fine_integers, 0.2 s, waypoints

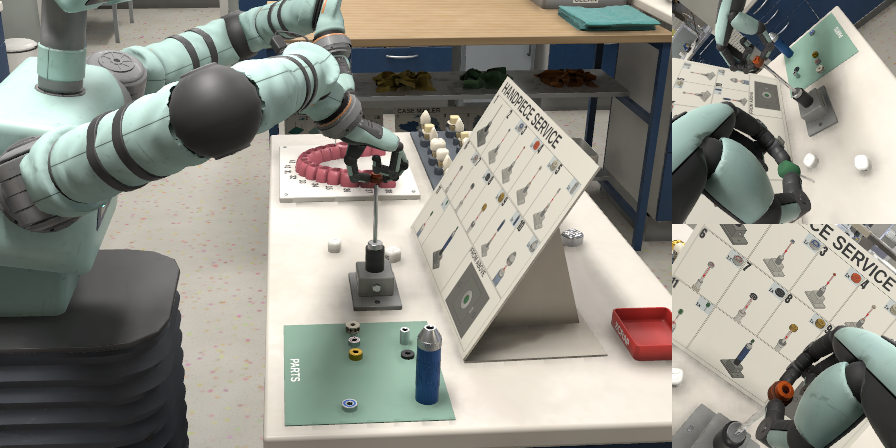R 498 -79 171, 2 21 -98, 100 0 2, 8, tips 14 25 90, 15 52 92, 6 38 54. L 455 129 185, 0 0 -100, -34 94 0, 4, tips 15 -27 90, 16 -48 92, 5 -38 54. Base. Camera 367 -1280 642, 6 91 -40, 100 -6 0
49752,-7950,17093,-21208,-21237,-2439,761,1429,2453,9028,1477,5174,9221,569,3775,5400,45516,12923,18461,-5437,30914,-49,352,1492,-2677,9012,1570,-4798,9153,543,-3781,5405,0,0,0

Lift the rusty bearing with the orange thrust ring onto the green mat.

50086,-9527,17447,-21208,-21233,-2441,0,1438,2612,8926,1586,4793,8990,569,3724,5462,45514,12925,18463,-5438,30914,-58,0,1526,-2986,8908,1603,-4371,8922,542,-3734,5442,1,2,3
